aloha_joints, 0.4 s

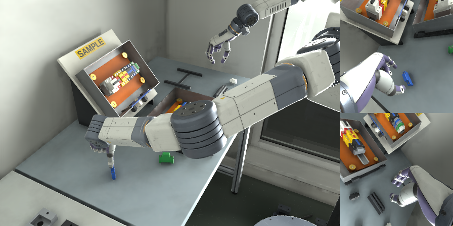R joints 93 42 -112 98 72 -35 27, 590 -125 179, 0 -1 -100, 77 64 -1, 26, tips 15 26 124, 24 67 125, 7 67 125, -10 40 66, -22 39 59. L joints 57 72 -82 67 125 -39 -59, 545 521 84, 0 -1 -100, -86 52 0, 36, tips 15 -11 125, 15 -82 126, 7 -43 74, -10 -40 66, -22 -39 60. Torso joints 779. Base. Camera -140 972 837, 55 -60 -59, -73 -68 0
[0.998, 1.254, -1.425, 1.172, 2.177, -0.684, -1.029, 0.38, 0.015, -0.011, 0.125, 0.015, -0.082, 0.126, 0.007, -0.043, 0.074, -0.010, -0.040, 0.066, -0.022, -0.039, 0.060, 1.620, 0.737, -1.954, 1.716, 1.262, -0.619, 0.470, 0.27, 0.015, 0.026, 0.124, 0.024, 0.067, 0.125, 0.007, 0.067, 0.125, -0.010, 0.040, 0.066, -0.022, 0.039, 0.059, 0.779, 0.000, 0.000, 0.000]

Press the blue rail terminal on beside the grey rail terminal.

[0.959, 1.223, -1.405, 1.119, 2.219, -0.690, -1.107, 0.37, 0.015, -0.011, 0.125, 0.015, -0.082, 0.125, 0.007, -0.043, 0.074, -0.010, -0.040, 0.066, -0.021, -0.039, 0.059, 1.620, 0.735, -1.954, 1.714, 1.264, -0.619, 0.468, 0.27, 0.014, 0.026, 0.124, 0.024, 0.067, 0.125, 0.007, 0.067, 0.125, -0.010, 0.040, 0.066, -0.021, 0.039, 0.059, 0.779, 0.000, 0.000, 0.000]
